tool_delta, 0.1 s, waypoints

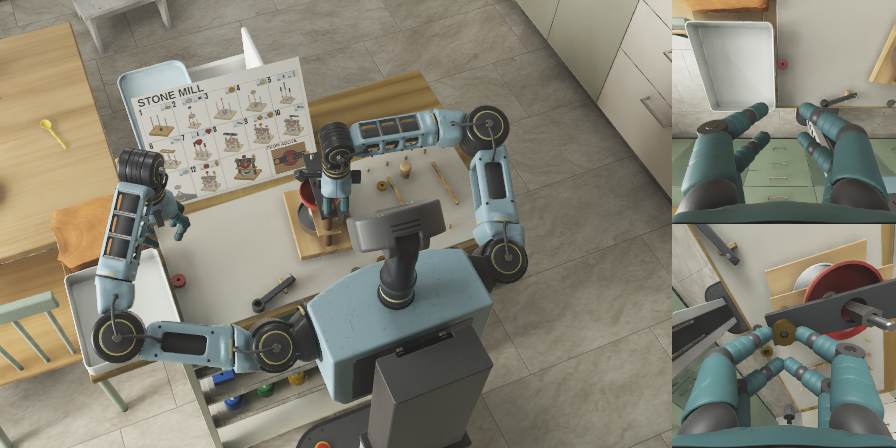R 8 1455 1012, 0 100 0, 0 0 100, 21, tips 19 -18 130, 19 19 131, -19 6 127, -19 -6 127. L -347 1349 868, 1 100 0, 93 -1 37, 31, tips 19 23 131, 19 -24 131, -19 -24 131, -19 24 131. Base. Camera 1649, 0 83 55, 100 -1 0

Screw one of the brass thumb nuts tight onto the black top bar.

R502492500500500548486t500509498i500486495m500499500r500501500 L500500500500500500501t500500500i500500500m500500500r500500500 B500500500
